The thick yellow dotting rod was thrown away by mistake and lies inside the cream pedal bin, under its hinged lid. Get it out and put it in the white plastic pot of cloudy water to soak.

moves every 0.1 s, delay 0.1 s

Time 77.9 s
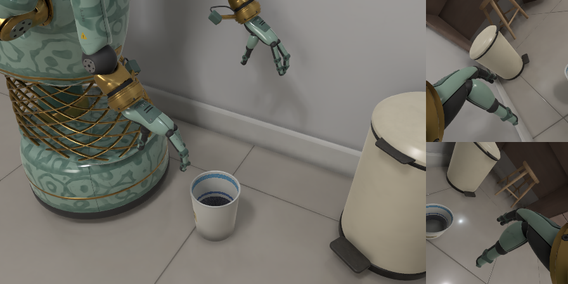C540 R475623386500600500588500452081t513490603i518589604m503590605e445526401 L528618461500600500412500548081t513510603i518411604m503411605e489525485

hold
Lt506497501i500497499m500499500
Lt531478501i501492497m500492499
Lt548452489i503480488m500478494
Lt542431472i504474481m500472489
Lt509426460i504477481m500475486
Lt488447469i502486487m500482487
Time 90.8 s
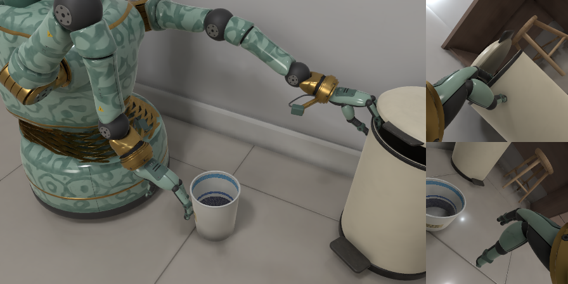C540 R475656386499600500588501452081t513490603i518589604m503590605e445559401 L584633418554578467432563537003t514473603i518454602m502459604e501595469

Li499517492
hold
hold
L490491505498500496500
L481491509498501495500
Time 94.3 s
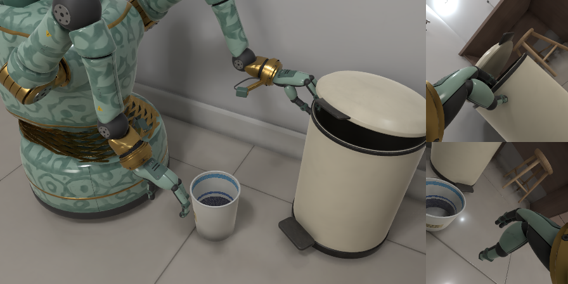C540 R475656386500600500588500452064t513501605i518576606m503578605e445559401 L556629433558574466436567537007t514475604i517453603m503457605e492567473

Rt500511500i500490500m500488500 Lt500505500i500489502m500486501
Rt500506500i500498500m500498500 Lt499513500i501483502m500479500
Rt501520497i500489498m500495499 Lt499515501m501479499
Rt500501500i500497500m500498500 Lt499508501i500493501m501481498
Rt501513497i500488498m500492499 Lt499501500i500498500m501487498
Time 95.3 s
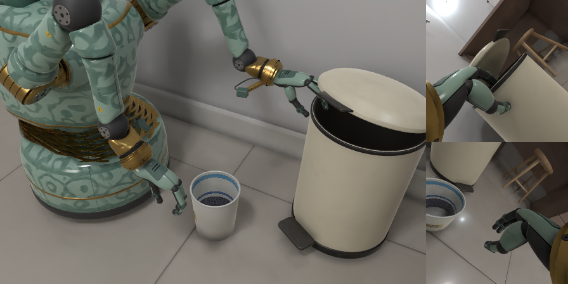C540 R475656386500600500588500452032t513518605i518562605m503563606e445559401 L556629433558574465436568537045t513488604i518435605m504425603e492567473

R516491503497496495500 L505470501502497504500m499505501
R523486504496494492500 L507464504503496506500t500496500i500502500m499499501
R526484505496493491500 L512460507504496507500t500492500i500504500m500499501
R528484505496493491500 L517460509503496506500t500491499i500504500m500500501
R528484504496493491500 L520462511502495503500t500493499i500504500m500503500
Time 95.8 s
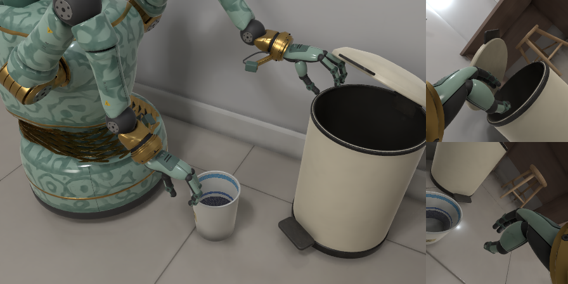C540 R484651388510599495591489460033t513517605i518562605m503563605e445558404 L560613434554580471430561537039t513485604i518437605m503429605e485558477

R528484504495493491500 L524465512500495500500t500505500i500496500m500505499
R528484505495493491500 L527467513499495498500m500505500
R528484505496493491500 L529473515499494496500m500503500
R527484504496492490500 L530478515499494495500
R527485504495492490500 L529483514499495496500
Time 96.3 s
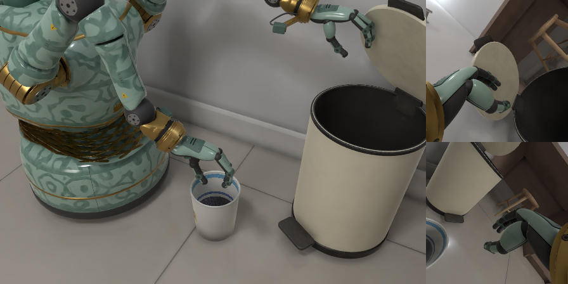C540 R500642390527596489592472473033t513517605i518562605m503563605e445558407 L574595441556580477426560530038t513486604i518435605m504436605e486557481

R528484505495493491500 L526487513498496496500m499499500
R528484505496493491500 L524491512499496496500m499498500
R527484504496493490500 L523493511499496497500
R527485504496493490500 L520494510499497497500m500498500
R528485504496493491500 L517495509499497497500m500498500
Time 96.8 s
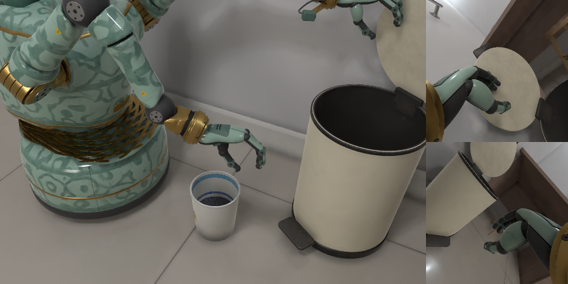C540 R516633392544589487588454489033t513517605i518562605m503563605e447560406 L589588448562576480428565523039t513487604i518434605m503436605e494565482

R524486504496493492500 L511497506m500498500
R518489503497495493500 L504499503m500499500
R511493501498497496500
R504497500
R500499500500500499500 L499500500
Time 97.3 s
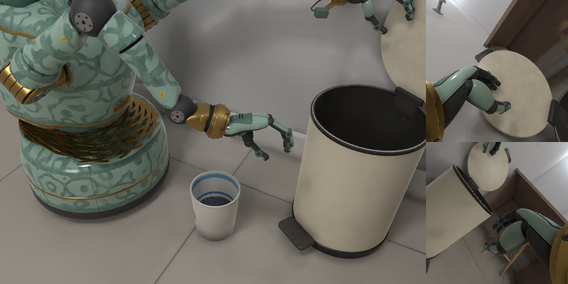C540 R528627394556582486582443501033t513517605i518562605m503563605e450563405 L595587450564574481429567521040t513487604i518434605m504435605e499570482

hold
Lt500499500m500500501
R506497502500498498500 L494501501501500502500t500495500i500505500m500504500
R516491506499495496500 L486504504502501506500m500504500
R524486509499492494500 L476506506504502511500t500499500i500502500m500501499
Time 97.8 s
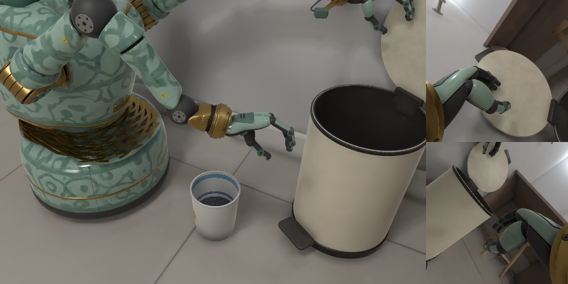C540 R530626394558581487581442502033t513517605i518562605m503563605e450564404 L594587451564575482428566521037t513486604i518435605m504436605e498569482

R531483512500489492500 L469507507505502514500t500491499i500505499m500503499
R535486513500487492500 L466509508506502515500t500499500i500501500m500501500
R535492513501487493500 L466510509506502516500t500492499i500505500m500503500
R531500511502489495500 L465510508506502517500t500501501i500499501m500499501
R525508508502491496500 L465510508506502517500t500503501m500499501
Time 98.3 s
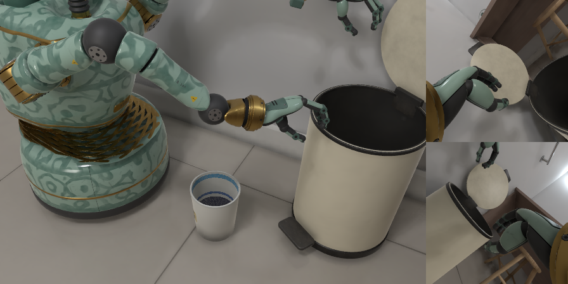C540 R547620401568573500572433518033t513517605i518562605m503563605e455574398 L578592455543589487415545529026t513479604i517441605m504440605e489557487

R517516506501494498500 L465511509507503517500m500499500
R509523504501497499500 L465511509507503517500
R505523503 L465510509506502517500
R502521502 L465510508506502517500
R500514502 L466511508506502517500
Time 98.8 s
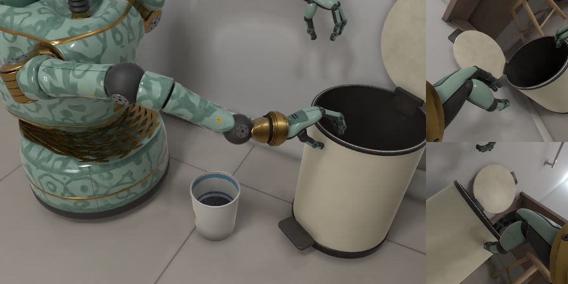C540 R556628404570571508568430523033t513517605i518562605m503563605e461592397 L558598460513599497408513536030t513482605i518440606m504439605e481551490

L466511508506502517500
L467511508506502516500
L470510507506502514500
L476508505505502512500
L483506504503502509500
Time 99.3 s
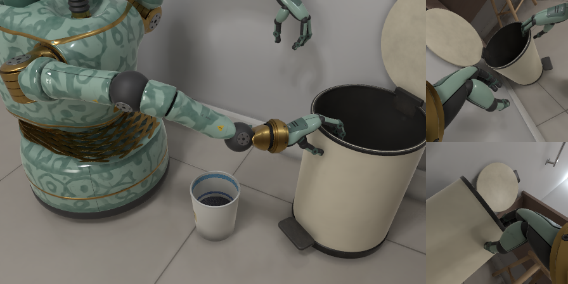C540 R557632405570570508567430523033t513517605i518562605m503563605e462595397 L540604465484598508410482539030t513482605i518440606m504439605e476548491

L490503503502501505500
L495501501501500502500
hold
hold
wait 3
R497500501
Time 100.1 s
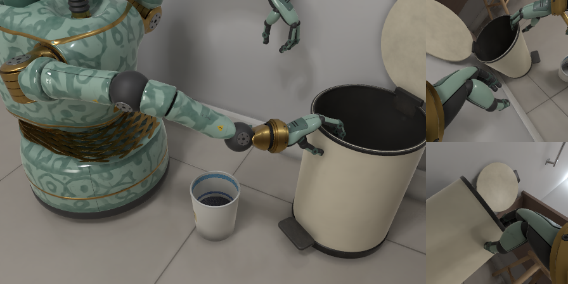C540 R557632405570571508567430523033t513517605i518562605m503563605e462595397 L535606466475596511412473540030t513482605i518440606m504439605e476548492

hold
R498499500
hold
hold
Rt500506500i500496500m500495500
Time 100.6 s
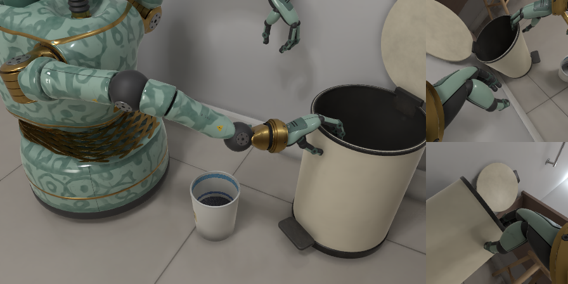C540 R557632405570570508567430523033t513517605i518562605m503563605e461595397 L535606466475596511412473540030t513482605i518440606m504439605e476548492

hold
Rt500506499i500496500m500495500
Rt500505500i500496500m500495500
Ri500496500m500495500
Rt500498500i500496500m500495500
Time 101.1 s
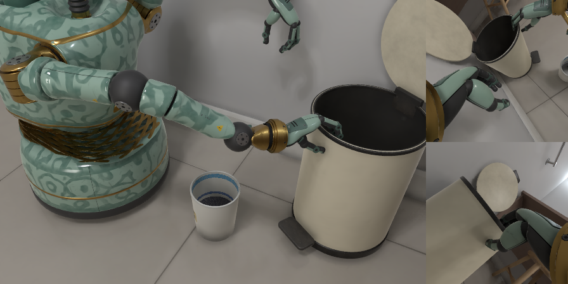C540 R556632405570571508567430523020t513523605i518557605m503556605e461595397 L535606466475596511412473540030t513482605i518440606m504439605e476548492

Rt500498500i500496500m500495500
Ri500496500m500495500
Ri500496500m500501500
Ri500496501
Rt500503499i500499500m500498499
Rt502519494i499490495m500492497
Rt504532486i499480490m500487495
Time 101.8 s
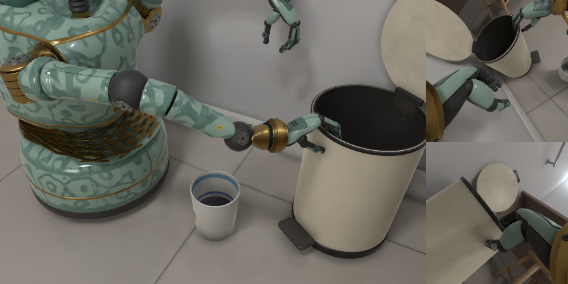C540 R557632405570571508567430523016t513523604i518551606m503552605e461595397 L535606466475596511412473540030t513482605i518440606m504439605e476548492

Rt505537481i499477488m501485493
Rt507534482i499482491m501485493
Rt509531483m501485492e499506495
R498500501e498509491
Re498511490
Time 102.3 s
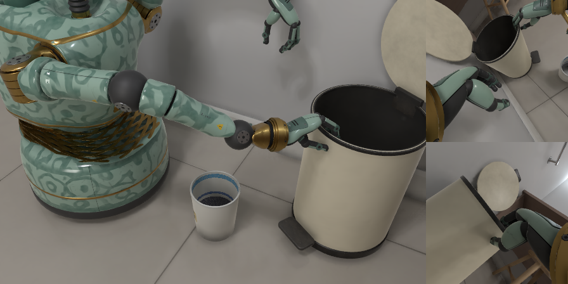C540 R557632405569572507569431524002t508532602i518545602m507548605e461594397 L535606466475596511412473540030t513482605i518440606m504439605e476548492

Re497512490
R498500500t511529483i499485493m496486492e496514490
Re497514491
R496496500
R491490500501500499500t514529484i500484493m501486492e493495487
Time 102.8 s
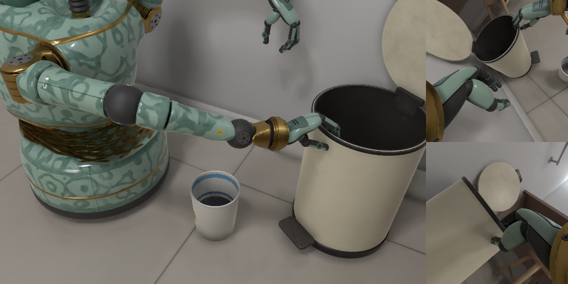C540 R557632405569572507569432524002t507532601i516545602m502549605e460599392 L535606466475596511412473540030t513482605i518440606m504439605e476548492

R486486506502501500500e492480489
R480486512503503502500e493467496
R477488515503505503500t514531482i499487494 L498498502
R476489518503506504500t508531482i498486492m501490494
R475486520504506505500
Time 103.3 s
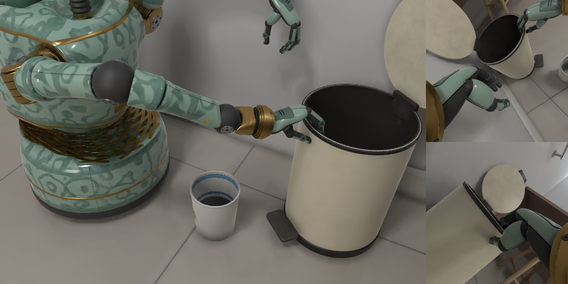C540 R548631410562578506576438518002t509530603i517543602m503547605e457586390 L535606466475596511412472540030t513482605i518440606m504439605e475548492

R477487522504507505500
R480490523504507505500
R482492524504506506500
R483493524504505506500
R485493521503504505500t509531483i498480489m500486493
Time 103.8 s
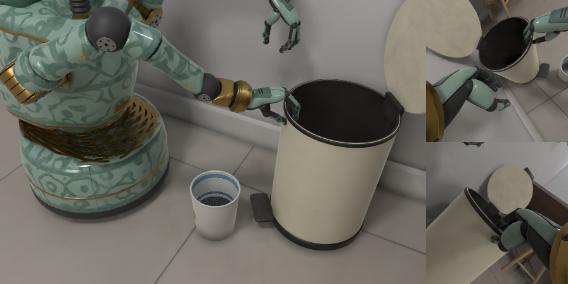C540 R537629423552585504585448504000t509534601i518544603m504547605e454569404 L535606466475596511412473540030t513482605i518440606m504439605e475548492

R488493515503503503500e500496511
R493493507e502501501
Re502502499
hold
hold
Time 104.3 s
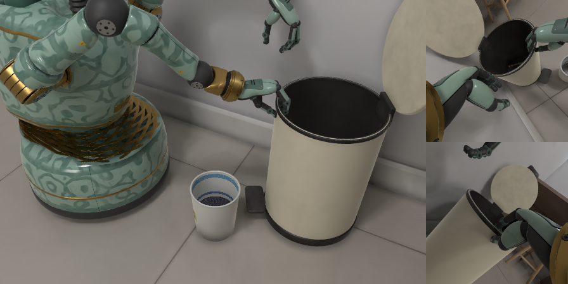C540 R534629428549587505587451500000t509534602i518544604m502546606e453566411 L535606466475596511412473540030t513482605i518440606m504439605e475548492

Re503505495
Re504509484
Re505514474
Re506521463
Re506529451
Re504528448
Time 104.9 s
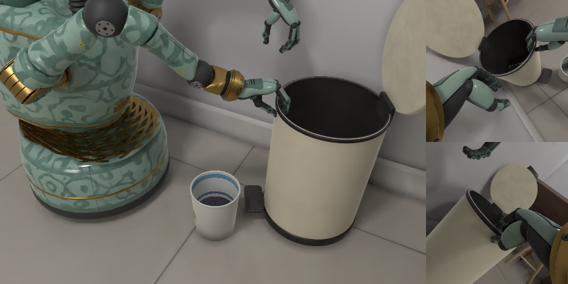C540 R534628428549587505587451500000t509534602i518544604m502546606e453566410 L535606466475596511412473540030t513482605i518440606m504439605e475548492

Re508551430
Re505551447
Rt509531481e505553460
R499498508501501500500e506546468
R497498519502504501500e512556473
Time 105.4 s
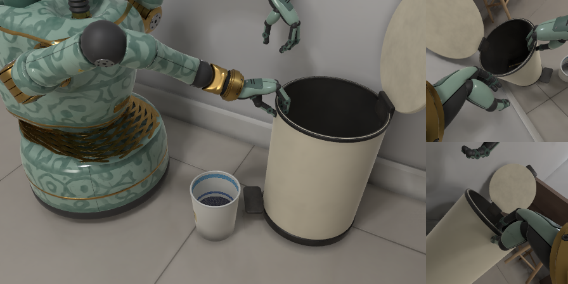C540 R533628428549587505587451499000t508534602i518544604m502546606e454572397 L535606466475596511412473540030t513482605i518440606m504439605e476548492

R496498520503507502500e512531501
R495496530503505501500e513507522
R495497533504505501500e512502526
R494495532504505501500e511502527
R492495531505505501500e509502526
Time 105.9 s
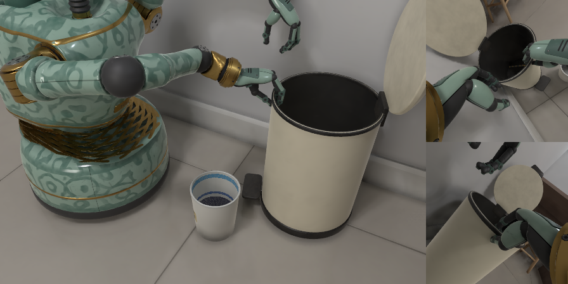C540 R532629441546589504588455488000t509534602i518544604m502546605e460587397 L535606466475596511412473540030t513482605i518440606m504439605e476548492

R491495531505504501500e507502525
R489495530505503501500e505501522
R487496529505501500500i498478486m503489493e505501522
R484496527504500500500e503502516
R480496525504498501500e502501512
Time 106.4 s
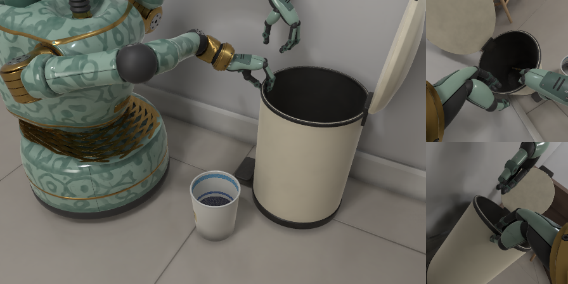C540 R528629456543590507588459477000t511534602i518546605m504545605e463587409 L535606466475596511412473540030t513482605i518440606m504439605e475548492

R476496523505496501500e500498505
R474496521505494500500e500498502
R472496518505492500500t503530481i498475485e500500498
R471496516505491501500e499498495
R471496513505491501500e499499494
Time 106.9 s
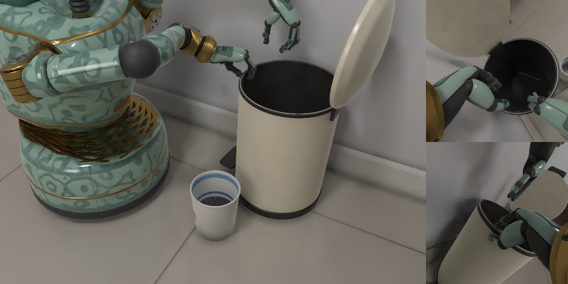C540 R517629467541590516590463479000t514535602i518547605m507545604e463587412 L535606466475596511412473540030t513482605i518440606m504439605e475548492

R471496510505490500500e499500492
R472496507505490500500e498499489
R474496505504490501500e497498489
R475496504504490501500e497499488
R475497503504489501500e497501488
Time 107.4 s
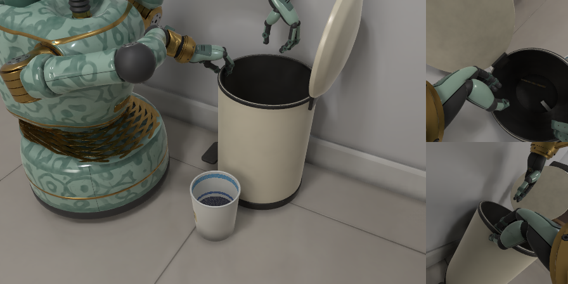C540 R503628472536589529593465491000t513535602i517547605m507545604e463587407 L535606466475596511412473540030t513482605i518440606m504439605e475548492

R477498502503490501500e497501489
R481500502503492500500t502530481i498474484m497490495e498503492
R486501502502494500500e499504495
R491500501e499501498
Rm500492496e500501500
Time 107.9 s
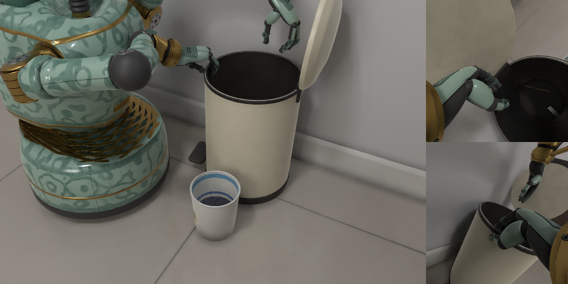C540 R494629473531587537594466502000t513535602i518547605m504544604e462587402 L535606466475596511412473540030t513482605i518440606m504439605e476548491

R496500501
Rt501529482m501493497
R499495499500500500500
hold
hold
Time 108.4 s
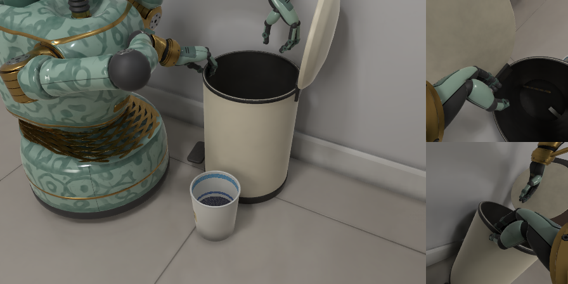C540 R493628473530588537594467502000t513535602i518547605m503544605e461587401 L535606466475596511412473540030t513482605i518440606m504439605e476548491

hold
hold
R499495499500500500500t500530481
hold
hold
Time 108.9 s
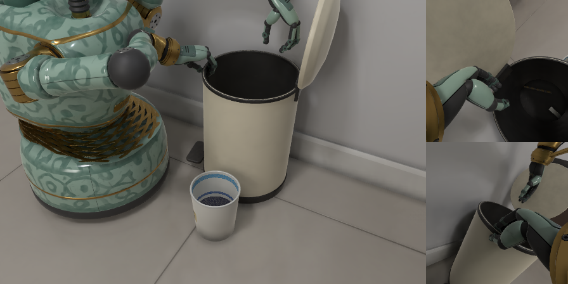C540 R493628473530588537594467502000t513535602i518547605m504544605e461586402 L535606466475596511412473540030t513482605i518440606m504439605e476548491

hold
R500501500t500525486i498479488m500495497 Lt500501500i500499500m500499500
R500502500t499510496i499491497m500498499
Rt500499500i500501500m500501500
Rt500499500i500503500m500503500
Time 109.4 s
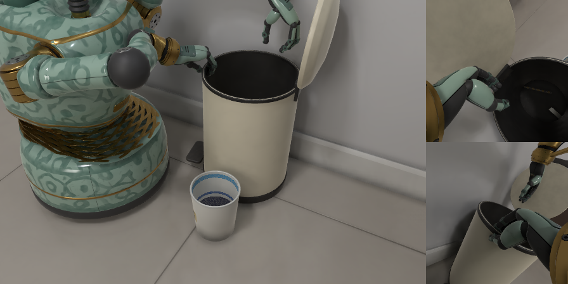C540 R493628473530588537594467502000t513533603i518547605m503544605e461587402 L535606466475596511412473540031t513482605i518439606m504439605e476548491

Rt500499499i500504500m500504500
Rt499498499i500505500m500505500
Rt499489500i500511500m500513500
Rt499486501m500513500
Rt500490501
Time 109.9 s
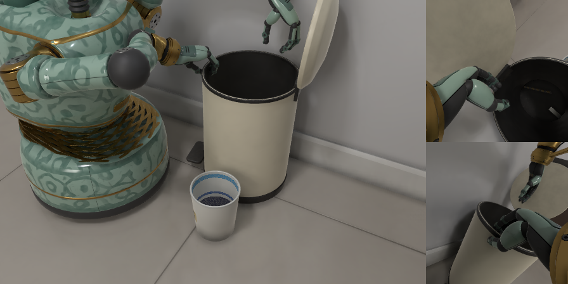C540 R494628473530588537594467502012t513527603i518554605m503551605e461587401 L535606466475596511412473540031t513482605i518439606m504438605e476548491

Rt500496501
R499499500m500501501
R499491498501498500500i500501500
R499482494
R500483481499501499500
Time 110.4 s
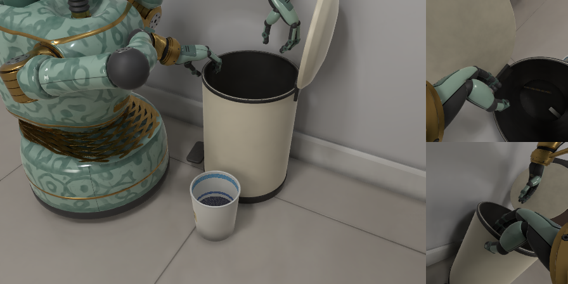C540 R493627472530588538594467503030t513518604i518560605m503561605e461586400 L535606466475596511412473540031t513482605i518439606m504438605e476548491

R502489466497502499500 L499501500
R503494454496503498500e479497462 L499512497500499496500
R504498449495503498500e475502460 L499525493500498491500
R504499447495504498500e470502460 L498535491499497488500
R504500446494504498500e466502463 L498540491499496486500
